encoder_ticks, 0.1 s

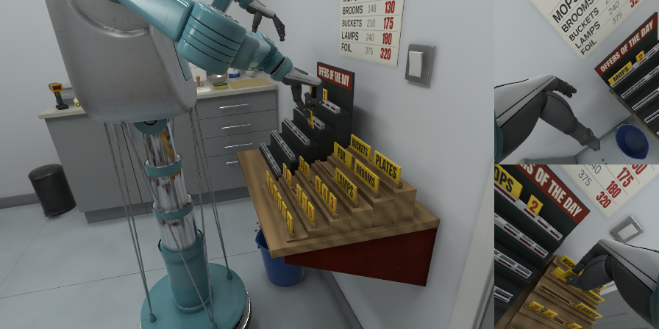R joints 50 49 -80 117 12 -73 82, 452 -200 225, 14 -1 -99, 99 -8 14, 0, tips 15 36 125, 17 50 125, 6 43 65. L joints 48 46 -38 129 43 -101 53, 432 220 398, 0 0 -100, -100 0 0, 96, tips 15 12 123, 21 -106 124, 4 -106 125. Torso joints 542. Base. Camera 164 -1015 479, 11 90 -42, 98 -16 -9
2612,2605,1143,3379,2181,1222,2984,0,15,36,125,17,50,125,6,43,65,2593,2574,1611,3514,2534,899,2655,96,15,12,123,21,-106,124,4,-106,125,542,0,0,2048

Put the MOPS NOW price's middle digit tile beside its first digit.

2664,2515,1153,3316,2220,1183,2958,0,16,45,122,17,48,124,6,43,65,2589,2575,1611,3514,2532,902,2655,96,15,12,123,21,-106,124,4,-106,125,543,0,0,2048
